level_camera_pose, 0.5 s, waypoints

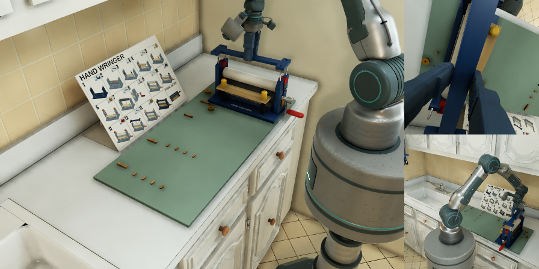R 166 623 1331, -5 99 -8, -50 -10 -86, 30. Base. Camera 852, -1 60 80, 100 2 0
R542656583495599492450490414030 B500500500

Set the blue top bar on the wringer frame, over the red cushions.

R544658584495600492445491417018
